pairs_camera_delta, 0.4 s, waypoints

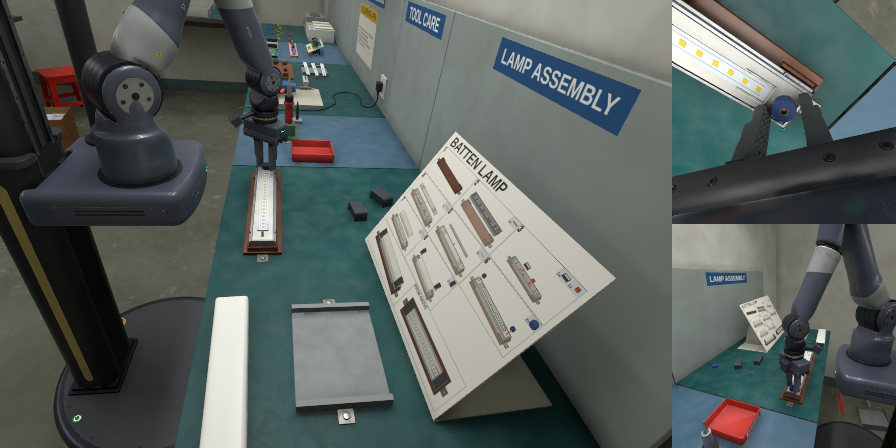R -191 -166 1049, -8 82 57, -85 -36 39, 33. Base. Camera 527, 9 -82 -57

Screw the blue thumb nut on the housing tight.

position x=-1 y=+0 z=+0 rotation rx=+1.5 ry=-15.2 rz=-10.5 | base forward=+0 left=+0 turn_left=+0.0
